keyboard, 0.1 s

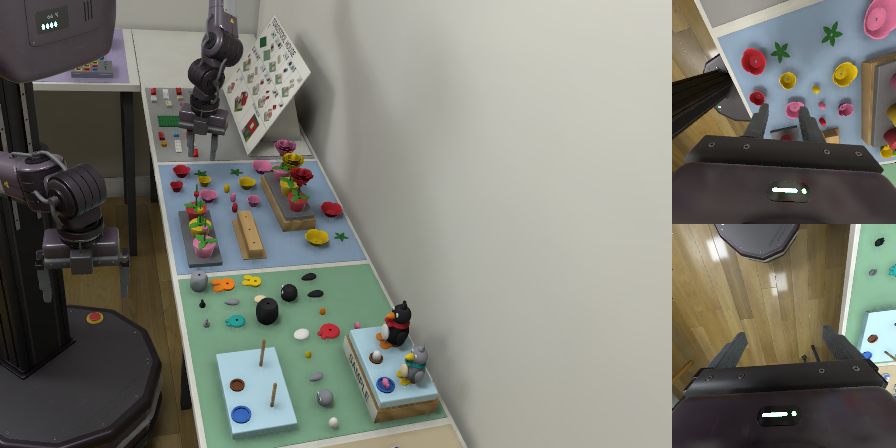R -297 801 805, 0 100 0, 97 0 26, 110. L -198 863 1394, -1 100 0, 100 1 -4, 43. Base. Camera 975, 10 59 80, 99 -16 0

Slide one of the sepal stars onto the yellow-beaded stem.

L> a2 f13 w16 e4
